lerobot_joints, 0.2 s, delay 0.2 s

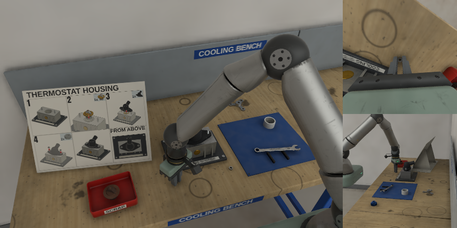R joints -17 43 32 112 -38 36 42, 391 323 863, 0 0 -100, -54 84 0, 12. Torso joints 551. Camera -142 477 1657, 73 -19 -66, -26 -96 -1
{"j1.pos": -17.1, "j2.pos": 42.6, "j3.pos": 32.1, "j4.pos": 112.0, "j5.pos": -37.9, "j6.pos": 36.2, "j7.pos": 41.5, "grip.pos": 11, "t1.pos": 551.2}

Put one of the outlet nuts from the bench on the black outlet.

{"j1.pos": -14.1, "j2.pos": 41.4, "j3.pos": 36.2, "j4.pos": 112.0, "j5.pos": -38.6, "j6.pos": 39.1, "j7.pos": 31.5, "grip.pos": 0, "t1.pos": 551.3}
